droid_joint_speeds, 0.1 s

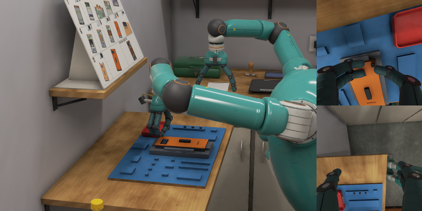R joints -17 116 66 115 -62 97 45, 377 -335 1030, 1 -1 -100, -100 0 -1, 126, tips 0 -75 146, 12 74 147, -12 74 147. L joints 124 44 -79 89 -77 93 -34, 512 31 953, 0 3 -100, -27 -96 -3, 18, tips 0 18 129, 12 -17 130, -12 -16 130. Torso joints 394. Base. Camera 89 1681 1602, 24 -92 -30, -97 -25 -2

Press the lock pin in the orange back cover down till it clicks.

[0.00, -0.01, 0.00, 0.00, 0.00, 0.00, -0.01, 0.00, 0.000, 0.000, 0.000, 0.000, 0.000, 0.000, 0.000, 0.000, 0.000, -0.08, 0.06, 0.07, 0.02, -0.05, -0.02, -0.74, 0.86, 0.000, 0.000, 0.000, 0.000, 0.000, 0.000, 0.000, 0.000, 0.000, 0.000, 0.000, 0.000, 0.00]
